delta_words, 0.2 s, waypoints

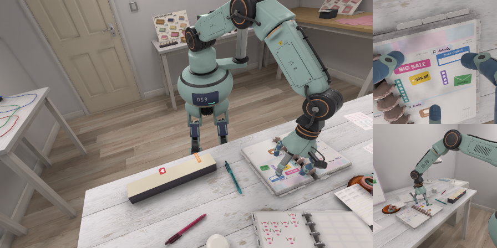R 272 553 400, -19 98 -3, -90 -16 40, 90, tips 0 -50 147, 38 22 148, -55 32 147. Base. Camera 1353, -9 62 78, 99 14 0

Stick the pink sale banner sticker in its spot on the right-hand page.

R left 3 up 39 away 10 tipnear 1 tipleft 1 open 52t500467499i531518500m486508499 B500500500
